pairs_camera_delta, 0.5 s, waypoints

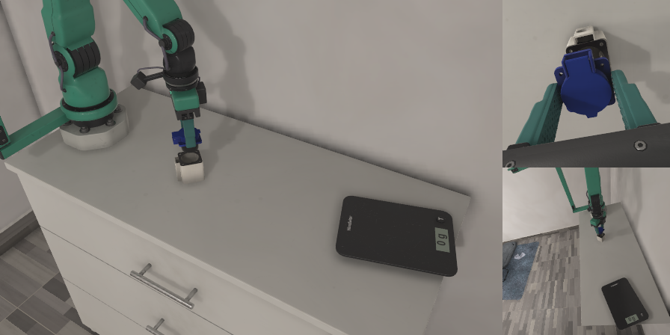R -136 -72 980, 2 78 63, -27 -60 75, 50. Camera 679, -1 -78 -63

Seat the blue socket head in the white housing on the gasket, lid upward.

position x=-3 y=+2 z=+6 rotation rx=+0.1 ry=-0.1 rz=+0.1 grip=-5
